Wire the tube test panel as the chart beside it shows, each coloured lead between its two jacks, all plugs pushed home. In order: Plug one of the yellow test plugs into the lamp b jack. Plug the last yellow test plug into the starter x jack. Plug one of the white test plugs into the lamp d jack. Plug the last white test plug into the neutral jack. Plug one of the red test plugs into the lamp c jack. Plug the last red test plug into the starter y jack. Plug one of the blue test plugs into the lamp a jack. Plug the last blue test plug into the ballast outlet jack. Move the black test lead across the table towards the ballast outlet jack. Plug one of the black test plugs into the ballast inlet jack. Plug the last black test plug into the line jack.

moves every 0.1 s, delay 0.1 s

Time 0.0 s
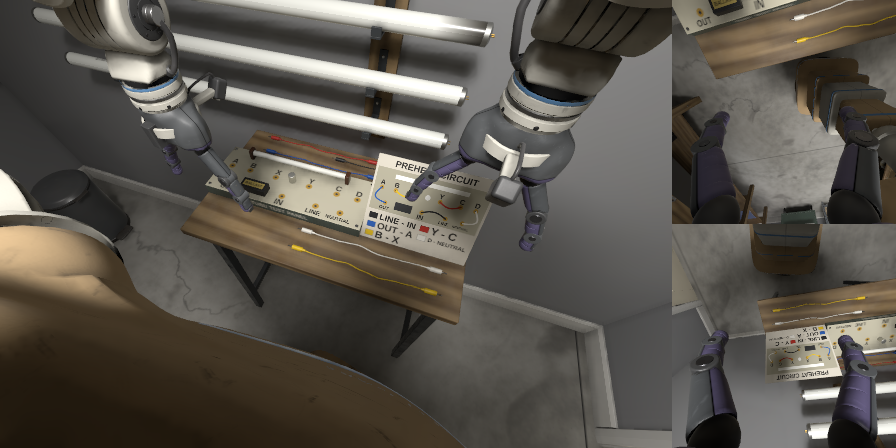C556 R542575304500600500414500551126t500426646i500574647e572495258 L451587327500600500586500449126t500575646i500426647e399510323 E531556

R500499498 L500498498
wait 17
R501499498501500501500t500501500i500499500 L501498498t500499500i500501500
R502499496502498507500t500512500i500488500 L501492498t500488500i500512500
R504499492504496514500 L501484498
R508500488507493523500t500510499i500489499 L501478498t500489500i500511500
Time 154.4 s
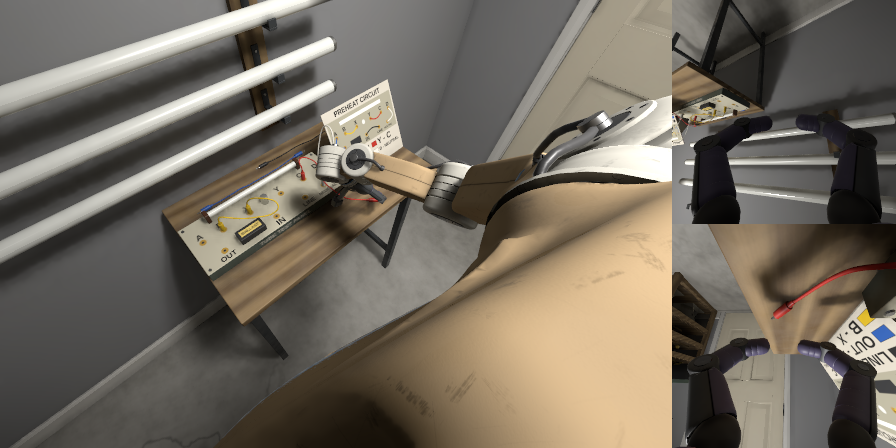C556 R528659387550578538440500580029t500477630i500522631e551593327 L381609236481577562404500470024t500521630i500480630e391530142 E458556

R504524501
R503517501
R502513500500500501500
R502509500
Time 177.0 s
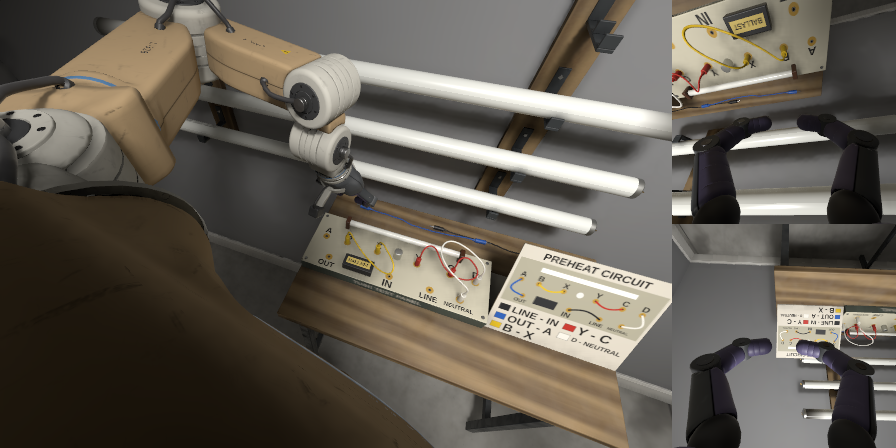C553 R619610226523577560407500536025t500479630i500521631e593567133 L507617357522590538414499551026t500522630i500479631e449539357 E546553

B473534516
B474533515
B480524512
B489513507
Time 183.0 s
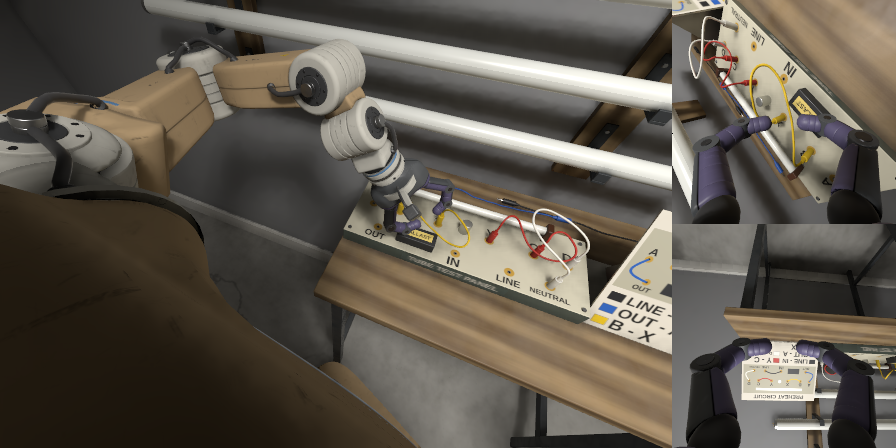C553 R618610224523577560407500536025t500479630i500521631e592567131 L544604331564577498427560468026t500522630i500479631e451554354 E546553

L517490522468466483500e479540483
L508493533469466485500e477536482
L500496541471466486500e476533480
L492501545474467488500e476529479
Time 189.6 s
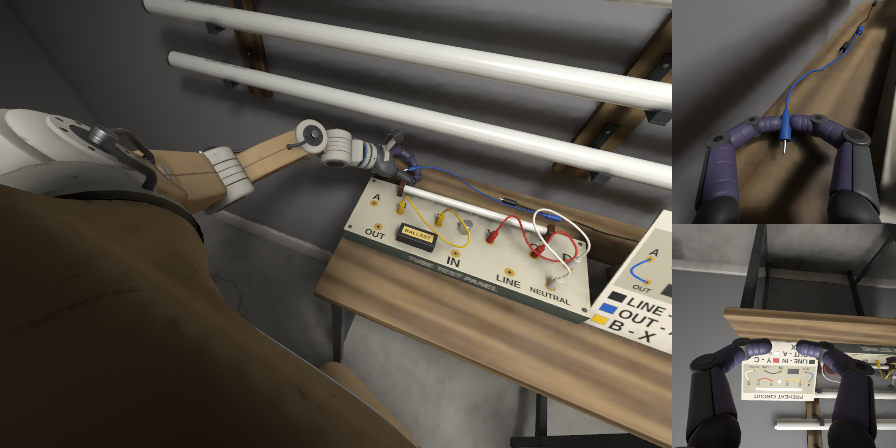C553 R618610224523577560407500536025t500479630i500521631e592567131 L552625390589540522519511402007t500514630i500490629e451586338 E546553

L492473494502492495500t500488492i500515492e479506490
L491471491498493497500t500487491i500517490
L491472486496495499500i500516491
L490474480494496500500t500491494i500511495
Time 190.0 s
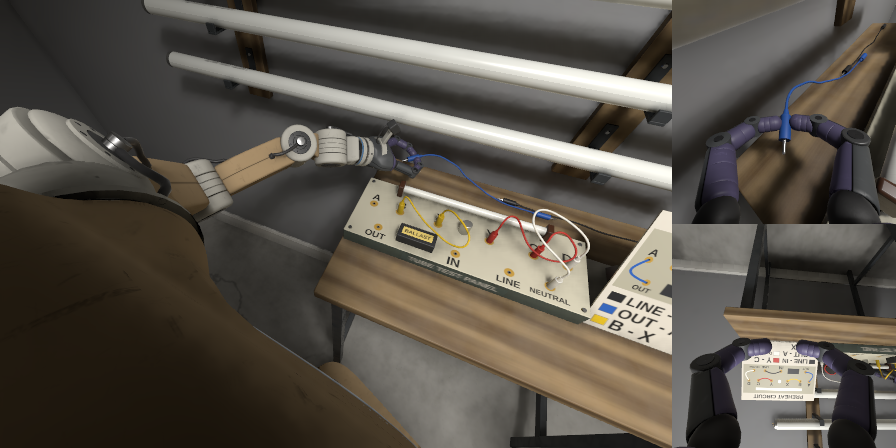C553 R618610224523577560407500536025t500479630i500521631e592567131 L549614387588535532530511405006t500513630i500490630e442589334 E546553

L488473473494497499500i500510496
L486472469494498498500t500490493i500513493
L487471469495500496500t500488492i500515491
L490470473497501495500t500487491i500518490
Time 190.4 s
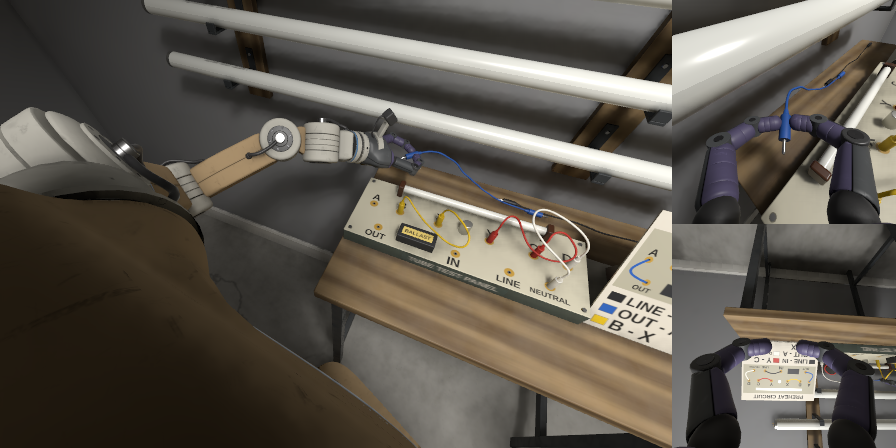C553 R618610224523577560407500536025t500479630i500521631e592567131 L544604377587537533534503406007t500513630i500490630e433589331 E546553

L494468478499502494500t500485490i500520488
L497465483500503493500t500484489i500522486
L499461490502505493500t500483488i500523485
L501458495502506492500t500486490i500518489
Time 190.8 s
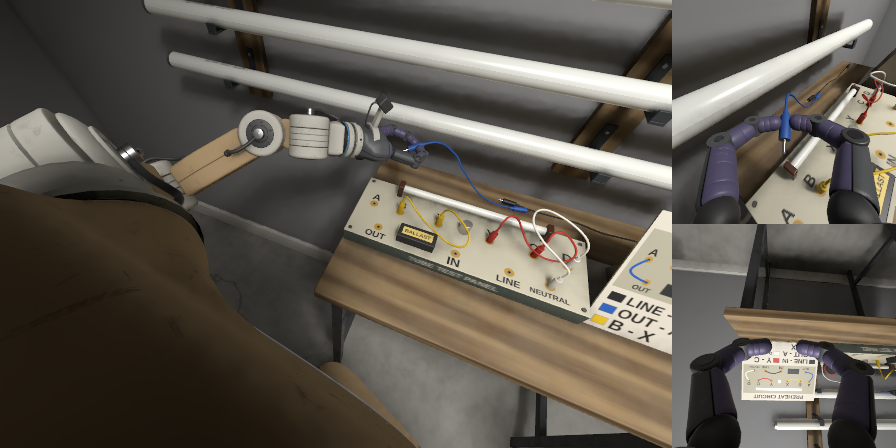C553 R618610224523577560407500536025t500479630i500521631e592567131 L542591368591530530531499405006t500513630i500490630e428587331 E546553

L503453498503507490500t500490493i500513493
L505452499503507489500t500492494i500510495
L504456499503507490500
L503465500502506492500e503491510
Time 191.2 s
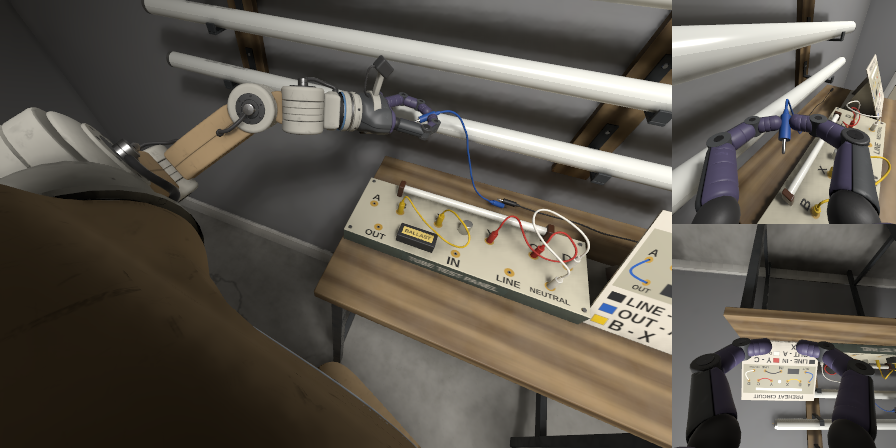C553 R618610224523577560407500536025t500479630i500521631e592567131 L544572367596516522523499403006t500513630i500490630e428584335 E546553

L501480500
L500492500501501498500
L499498499
hold
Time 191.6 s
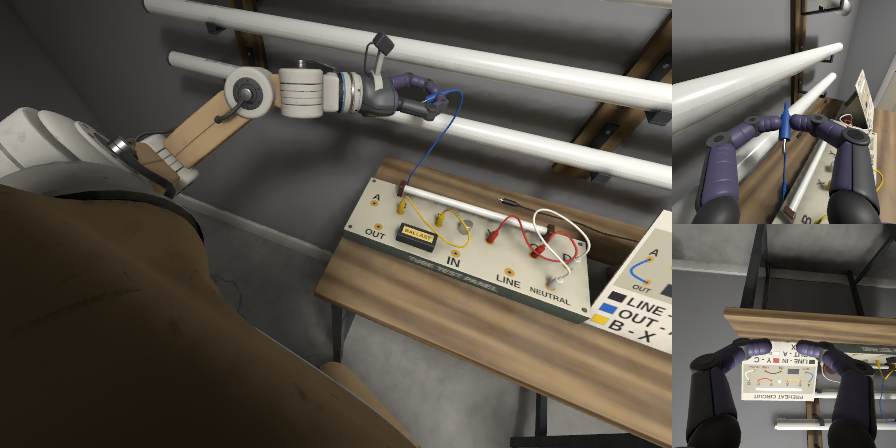C553 R618610224523577560407500536025t500479630i500521631e592567131 L545565367598511519519500402007t500513630i500490630e429581337 E546553

hold
R500497499 L499497500
R500493499e501495501 L499493500e503497499
R499487500e500489501 L499487499e504492498
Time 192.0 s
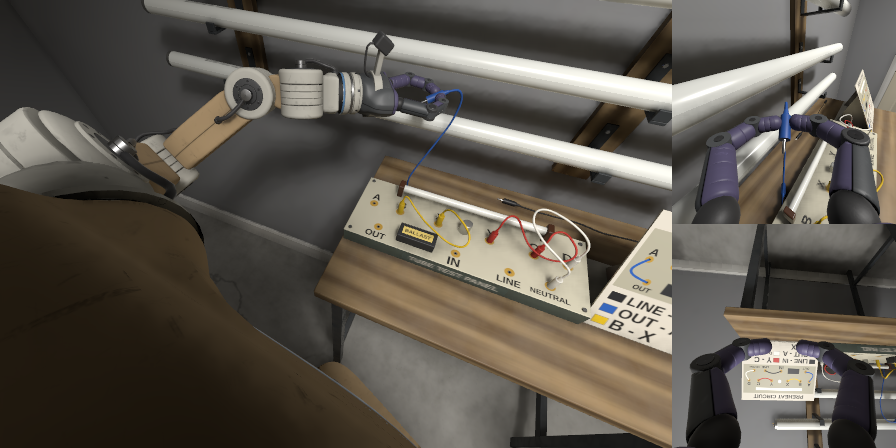C553 R618609224523577560407500536025t500479630i500521631e593567131 L545565367598511519519500402007t500513630i500490630e429581337 E546553

R499481500e500482501 L499480499e504485497
R499475499e501476500 L499474499e504480499
R499470499e504471500 L499470500e505477501
R499471499e504472500 L499471499e504478501
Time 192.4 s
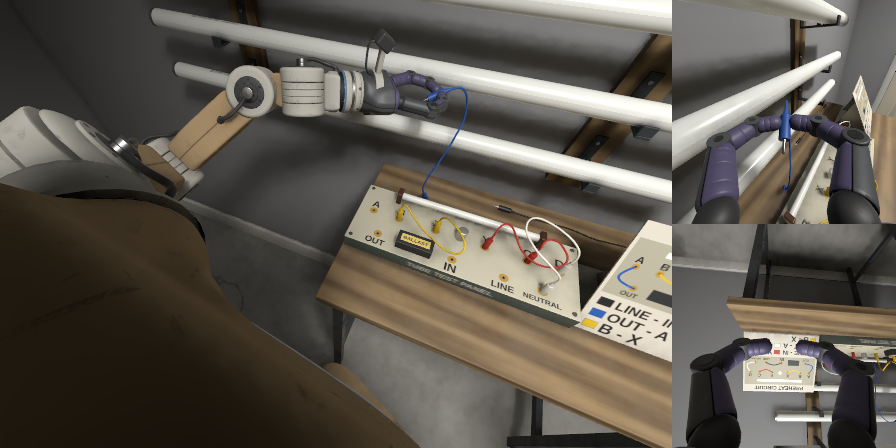C553 R619609225523576560407500536025t500479630i500521631e593568132 L545564368598511519519500402007t500513630i500490630e431583337 E546553

R499474500e502475500 L499474499e503478500
R499477499e500478500 L499477499e502480499
R499477499e500478500 L499477499e503480499
R499476499e501477500 L499476499e503479499
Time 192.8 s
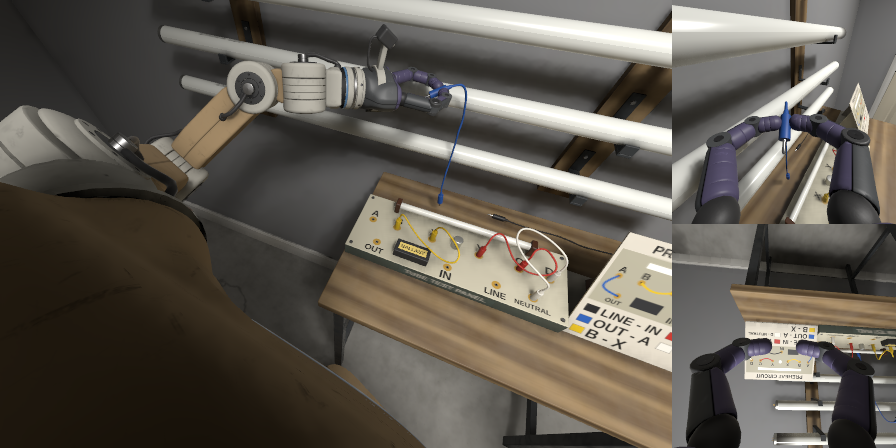C553 R619608225523577560407500536025t500479630i500521631e595567132 L546563368598511519519500402007t500513630i500490630e432583338 E546553

R499477500e501477500 L499477499e502479499
R500477499e500477500 L499477500e502479499
R500477499e500478500 L499477500e503480499
R499476499e501477500 L499476500e503479499
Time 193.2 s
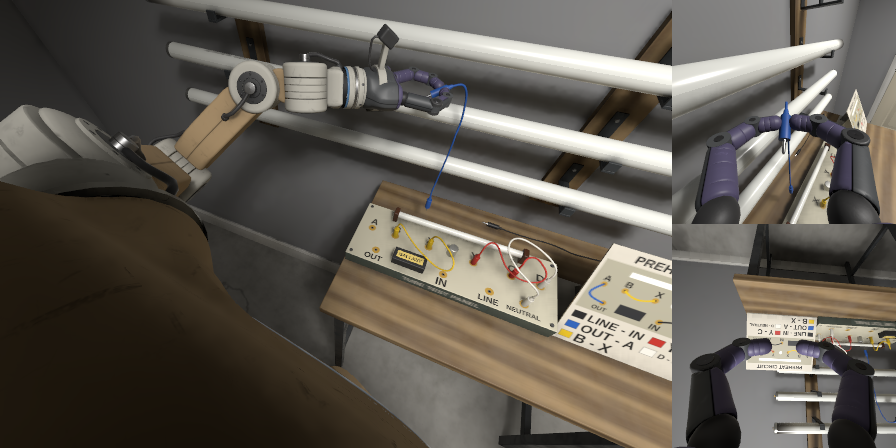C553 R620608226523577560407500536025t500479630i500521631e595566132 L546563369598511519519500402007t500513630i500490630e433584337 E546553

R499476499e501477501 L499476499e503479499
R499477499e500478500 L499478499e502480499
R499479499e500480500 L499480499e502481498
R499484499e498483500 L499484500e502484496
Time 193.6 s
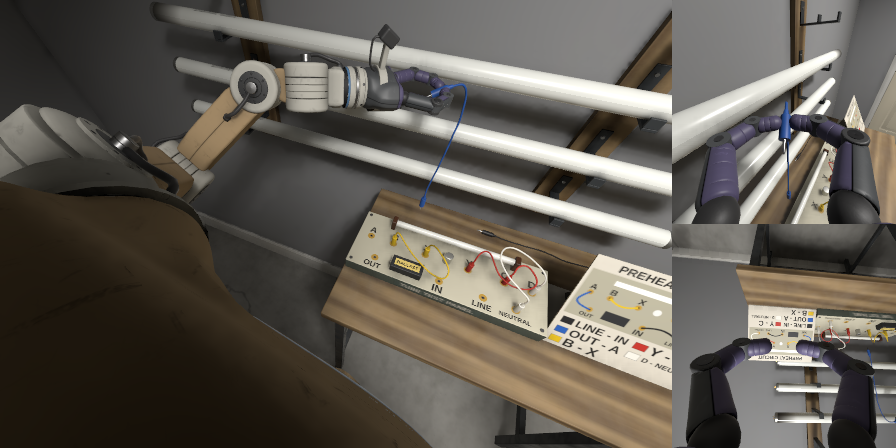C553 R620608226523577560407500536025t500479630i500521631e595566133 L546564369598511519519500402007t500513630i500490630e434585337 E546553

R499490499e498489501 L499489500e503490496
L499495499
hold
R499498500
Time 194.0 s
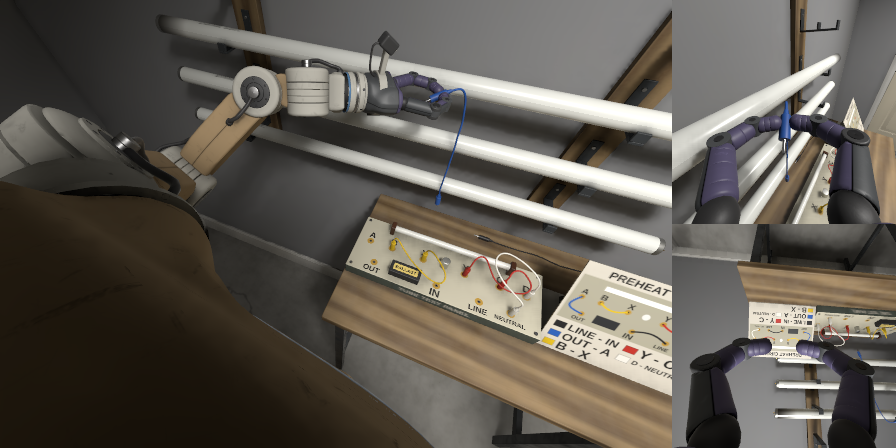C553 R620610226523577560407500536025t500479630i500521631e594567133 L547566369598511519519500402007t500513630i500490630e435585336 E546553

hold
hold
hold
hold
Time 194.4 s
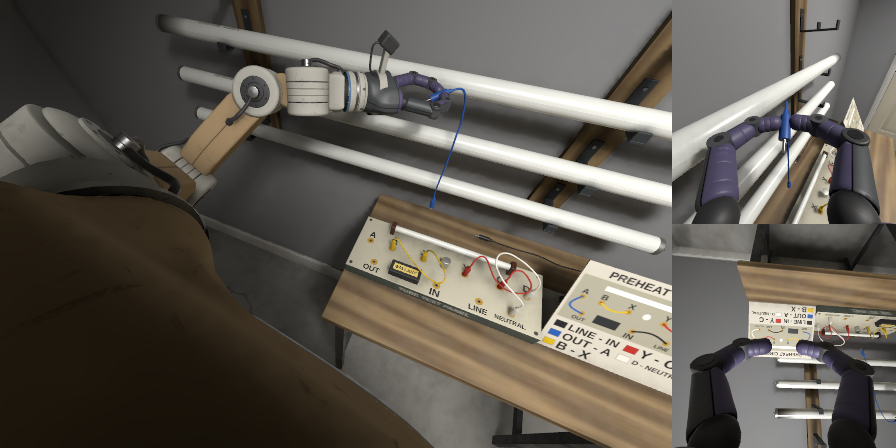C553 R620610226523577560407500536025t500479630i500521631e595567133 L547565369598511519519500402007t500513630i500490630e435585336 E546553

hold
hold
hold
hold
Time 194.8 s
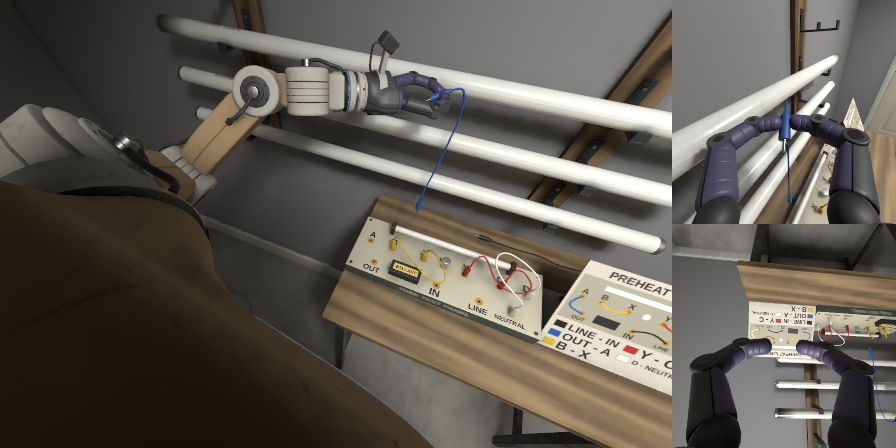C553 R620610226523577560407500536025t500479630i500521631e595567133 L547565369598511519519500402007t500513630i500490630e435585336 E546553

Lt500491493i500509496
hold
hold
hold
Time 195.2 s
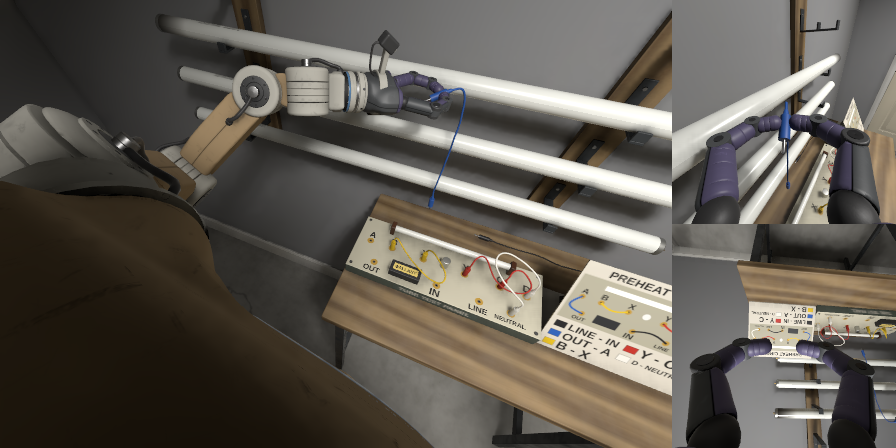C553 R620610226523577560407500536025t500479630i500521631e595567133 L547565369598511519519500402007t500513630i500490630e435585336 E546553

hold
hold
L499494498500501498500
L500490497500501496500
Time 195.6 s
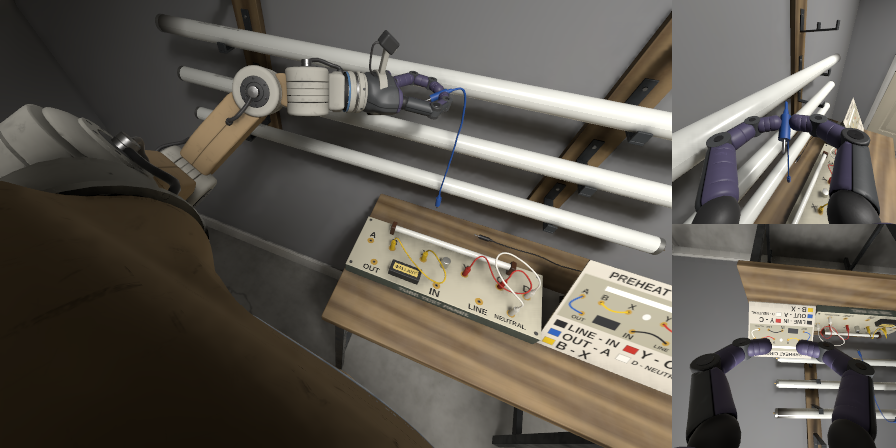C553 R620610226523577560407500536025t500479630i500521631e595567133 L547565369598511519519500402007t500513630i500490630e435585336 E546553

L500484495501502494500
L500479493501502493500
L501473490501503490500
L503470487501505488500
